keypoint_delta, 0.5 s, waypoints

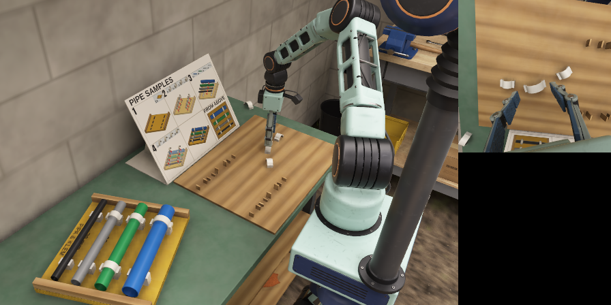R 164 870 1237, 0 100 0, -22 0 -98, 75. Base. Camera 943, 1 61 79, 100 -2 0

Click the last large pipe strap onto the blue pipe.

R499540499501500502501501502
